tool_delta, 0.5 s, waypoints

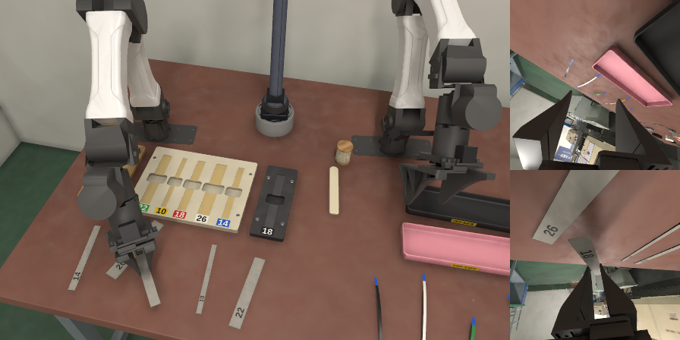R -209 719 389, 25 79 -56, 91 1 41, 17. L 323 645 495, -6 78 -62, 95 23 20, 75. Camera 767, 0 75 66, 100 0 0

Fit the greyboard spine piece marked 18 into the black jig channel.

R525688466530498534497
